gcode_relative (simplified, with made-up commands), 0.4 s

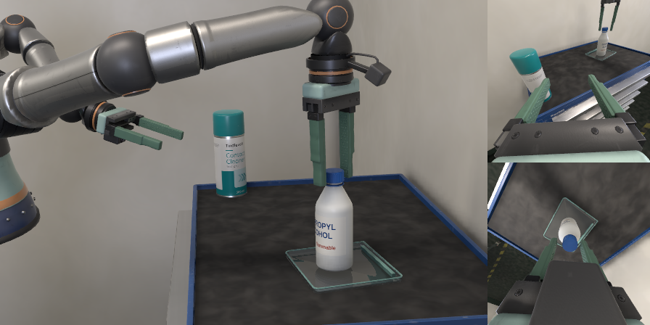R 292 -697 152, 2 -1 -100, 99 -14 2, 47. L 363 -251 138, 31 -91 -26, -95 -32 0, 78. Camera -534 -1272 429, 72 65 -25, 67 -75 -4

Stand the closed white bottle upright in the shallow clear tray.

T1 G91 G1 X0.1 Y1.2 Z9.9 A0.0 B0.0 C0.0 S51.8
